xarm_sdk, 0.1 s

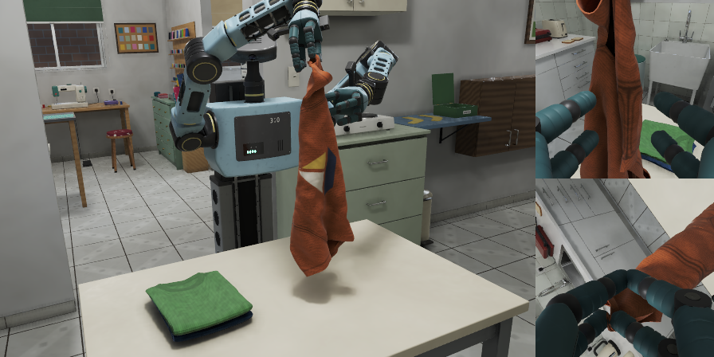R 551 -91 525, 63 -37 -68, -44 55 -71, 0, tips 19 -3 131, 19 7 132, -19 -5 128, -19 -20 129. L 540 -25 410, 43 -88 -17, -90 -44 0, 44, tips 19 30 131, 19 -30 131, -19 -30 131, -19 31 131. Base. Camera 1395 -575 548, -87 40 -27, 42 90 -4
right.set_servo_cartesian([551.2, -90.7, 525.2, -133.9, 10.5, -130.2])
right.set_gripper_position(0)
right.move_thumb(18.5, -2.5, 131.5)
right.move_index(18.6, 6.5, 131.7)
right.move_middle(-18.6, -5.0, 127.8)
right.move_ring(-18.6, -20.3, 129.4)
left.set_servo_cartesian([540.5, -24.9, 410.4, -178.5, -80.2, -65.4])
left.set_gripper_position(338)
left.move_thumb(18.6, 30.4, 130.6)
left.move_index(18.6, -30.2, 130.6)
left.move_middle(-18.6, -30.2, 130.6)
left.move_ring(-18.6, 30.9, 130.8)
base.move(0.0, 0.0, 0.0)

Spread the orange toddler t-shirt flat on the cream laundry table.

right.set_servo_cartesian([551.3, -90.7, 525.3, -133.9, 10.5, -130.3])
right.move_thumb(18.5, 25.9, 111.5)
right.move_index(18.6, -32.9, 99.5)
right.move_middle(-18.6, -34.1, 101.8)
right.move_ring(-18.6, 14.6, 110.3)
left.set_servo_cartesian([542.1, -31.2, 408.8, -178.6, -80.1, -65.4])
left.set_gripper_position(281)
left.move_thumb(18.6, 26.8, 130.6)
left.move_index(18.6, -26.5, 130.6)
left.move_middle(-18.6, -26.5, 130.6)
left.move_ring(-18.6, 26.2, 130.8)
base.move(-0.1, 0.1, 0.0)
